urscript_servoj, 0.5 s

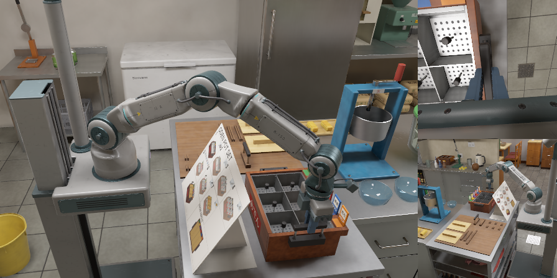R joints 28 56 -11 60 10 65 -38, 619 -362 151, 0 0 -100, -1 -100 0, 13. Torso joints 605. Base. Camera 228 -1004 859, 13 84 -52, 99 -15 1
servoj([0.4872, 0.9713, -0.1850, 1.0516, 0.1731, 1.1343, -0.6566])
rq_move(225)
set_torso([0.605])
set_base([0.000, 0.000, 0.0000])

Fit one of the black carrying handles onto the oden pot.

servoj([0.4883, 0.9800, -0.1832, 1.0533, 0.1740, 1.1237, -0.6576])
rq_move(254)
set_base([0.000, 0.000, -0.0001])
